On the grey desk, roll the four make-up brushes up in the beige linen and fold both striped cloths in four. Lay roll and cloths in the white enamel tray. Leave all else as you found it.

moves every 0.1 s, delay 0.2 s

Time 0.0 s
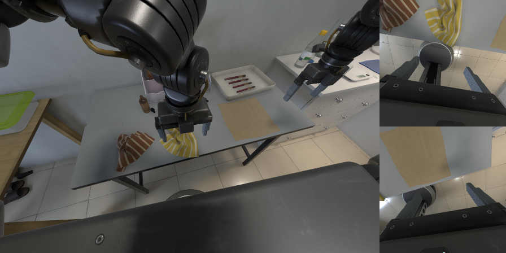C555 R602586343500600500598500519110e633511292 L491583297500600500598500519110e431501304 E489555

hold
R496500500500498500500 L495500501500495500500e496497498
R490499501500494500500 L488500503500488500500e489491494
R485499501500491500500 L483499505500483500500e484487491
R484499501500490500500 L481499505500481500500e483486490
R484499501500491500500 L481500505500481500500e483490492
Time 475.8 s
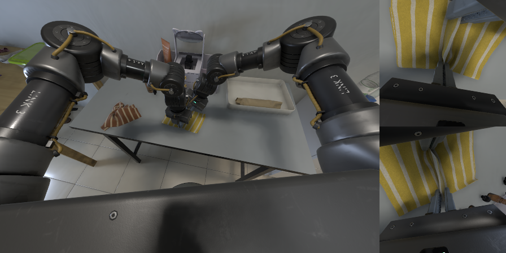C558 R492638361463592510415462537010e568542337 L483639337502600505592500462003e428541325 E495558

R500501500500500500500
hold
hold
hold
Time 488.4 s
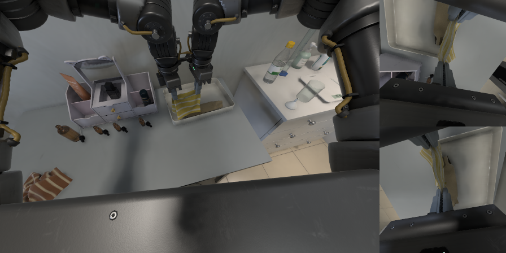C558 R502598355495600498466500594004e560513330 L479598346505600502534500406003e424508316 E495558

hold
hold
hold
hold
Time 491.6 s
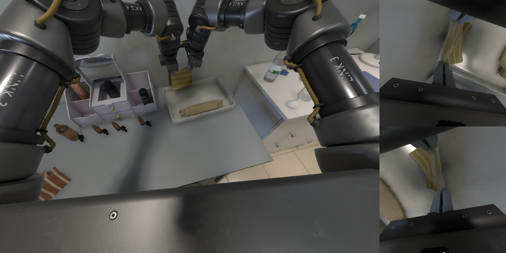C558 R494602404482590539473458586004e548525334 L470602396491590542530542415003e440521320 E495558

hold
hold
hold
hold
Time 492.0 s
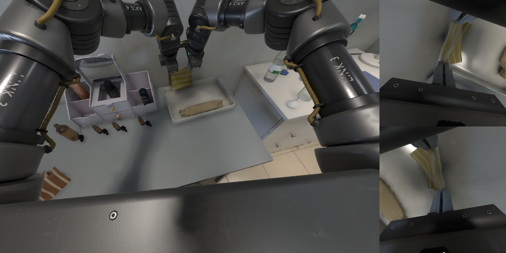C558 R494602404482590539473458587004e548525334 L470602396491591542531542415003e440521320 E495558

hold
hold
hold
hold
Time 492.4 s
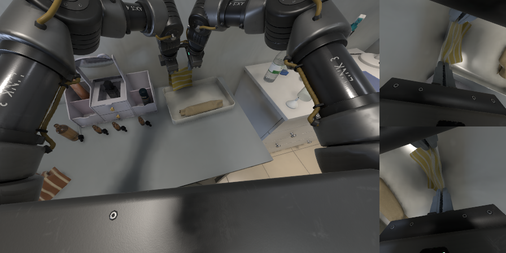C558 R494602404482590539473458587004e548525334 L470602396491591542531542415003e440521320 E495558

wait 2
R499504504502500501500 L498504504502500501500
R497509508504501502500 L497509508504499501500
R497512510505501502500 L497512509506499502500
R497511509506500502500 L498511509506500502500
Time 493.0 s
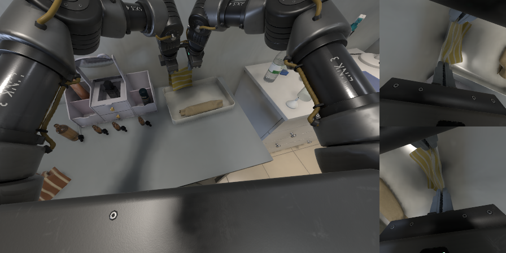C558 R494602405482590540473457586004e549525334 L470602397491590542530543415003e440521321 E495558

R498509506506500502500 L498510506506500502500e496511503
R498509503506500502500 L499509504506500501500e495511504
R499509502 L499509502e495511504
R500510501 L500509500e497510503
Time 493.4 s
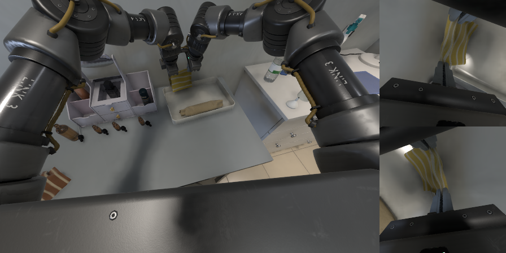C558 R493607408480586546475450583004e550529335 L469607400488586549530550419003e440525321 E495558

R500510499 L500509499e498510503
R501509497 L500509498e498510503
R501507497 L500508497
R501507496 L501507496
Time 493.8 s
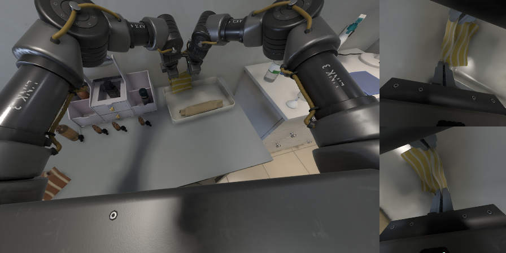C558 R492611408479585549476447581004e551532335 L469610401488585552530553420003e438529323 E495558

R502505493 L502505493
R503504490 L504505490
R505503487 L505503486500500501500
R505503485 L505503484
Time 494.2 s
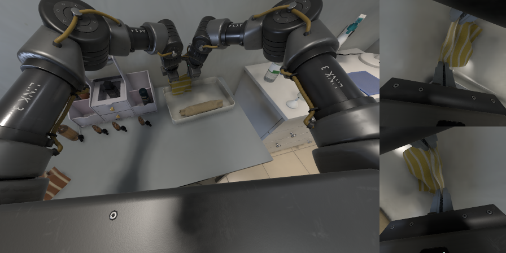C558 R493614407479585549476447581004e553533336 L469613399488585552530553420003e437531323 E495558

R505503485499500500500 L505503485499500500500
R504503486 L504504486
R504503488498500499500 L504504488498500499500
R504503488 L503503488
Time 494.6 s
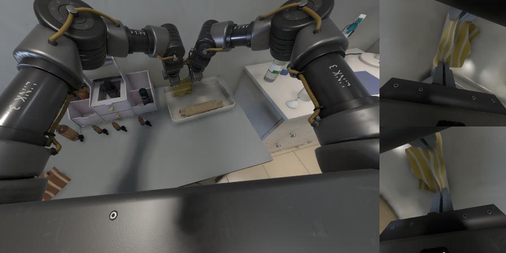C558 R495615401479585549476447581004e557533336 L471615393488585551529553420003e436531323 E495558

R503504488498500499500e504496499 L503503488498500500500
R503504489e504496499 L503503490
R502502494499500500500 L503502494499500500500
L501501497
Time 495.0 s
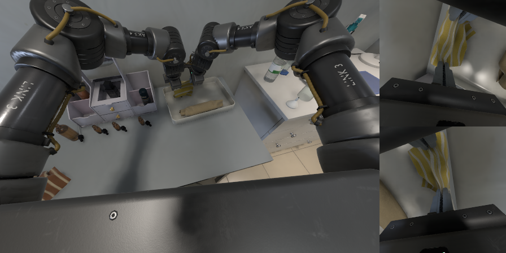C558 R496616396480586547475449583004e560532336 L472616388488586550530551419003e435531323 E495558

R501500500
hold
hold
hold
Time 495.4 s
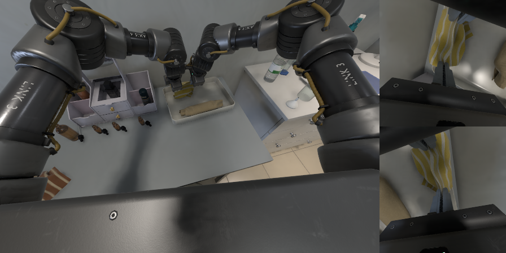C558 R497617395480587546475450583004e560531336 L473617387488586549530550419003e435531323 E495558

R500491499498500499500 L500491499498500499500
R500483498497500499500 L500483498496500498500
R501478496496500499500 L501478497496500498500
R502480494495500498500 L502480495496500499500
R502483494495500498500 L502483494495500499500
